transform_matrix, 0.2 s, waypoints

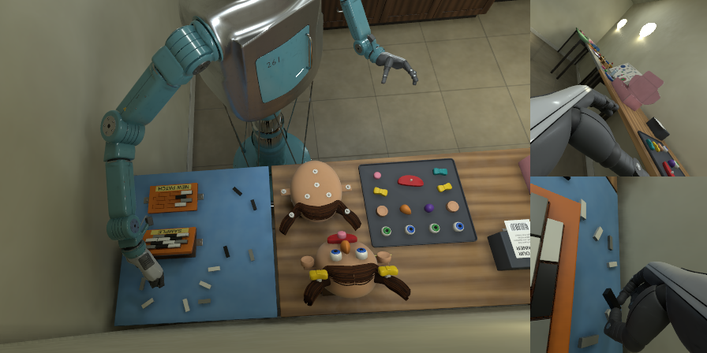R 311 -712 58, 5 -45 -89, 99 14 -1, 2, tips 18 34 106, 18 58 108, 6 44 66. L 302 410 79, 77 -63 0, -63 -77 2, 96, tips 15 12 123, 21 -106 124, 4 -106 125. Base. Camera 648 -445 1114, -33 20 -92, 63 77 -6
right matrix: -0.127 0.991 0.051 0.311 0.884 0.136 -0.447 -0.712 -0.450 -0.012 -0.893 0.058; gripper: 0.002; thumb: 0.018 0.034 0.106; index: 0.018 0.058 0.108; middle: 0.006 0.044 0.066
left matrix: 0.016 -0.633 0.774 0.302 0.012 -0.774 -0.634 0.410 1.000 0.019 -0.004 0.079; gripper: 0.096; thumb: 0.015 0.012 0.123; index: 0.021 -0.106 0.124; middle: 0.004 -0.106 0.125
base: 0.000 0.000 0.000

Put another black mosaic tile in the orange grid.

right matrix: -0.020 1.000 0.003 0.282 0.893 0.019 -0.449 -0.685 -0.449 -0.007 -0.894 0.092; gripper: 0.000; thumb: 0.018 0.038 0.104; index: 0.019 0.054 0.106; middle: 0.006 0.044 0.064
left matrix: 0.016 -0.633 0.774 0.302 0.012 -0.774 -0.633 0.410 1.000 0.020 -0.004 0.079
